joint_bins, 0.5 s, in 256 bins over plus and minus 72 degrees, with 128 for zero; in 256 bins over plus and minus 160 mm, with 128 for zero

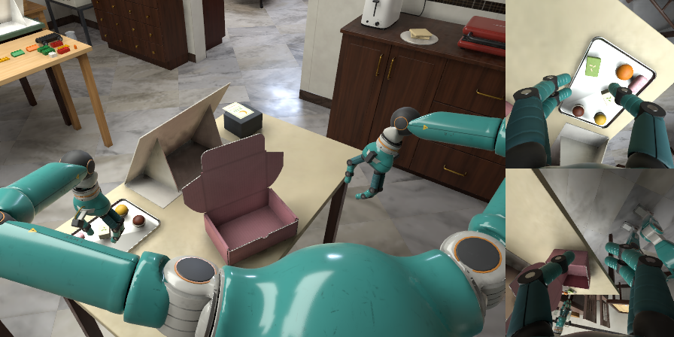R joints 115 81 -94 105 -61 61 14, 502 -202 162, 1 38 -93, -90 -40 -18, 44, tips 0 -31 145, 12 30 147, -12 30 147. L joints 93 104 -85 98 -77 72 88, 438 501 109, 0 0 -100, 27 96 0, 55, tips 0 36 145, 12 -35 147, -12 -35 146. Torso joints 415. Base. Camera -262 170 897, 76 -8 -64, -10 -100 1

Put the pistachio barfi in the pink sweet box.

128 128 128 128 128 128 128 89 128 128 128 128 128 128 128 128 128 125 128 129 128 128 126 164 111 128 128 128 128 128 128 128 128 128 128 128 128 128
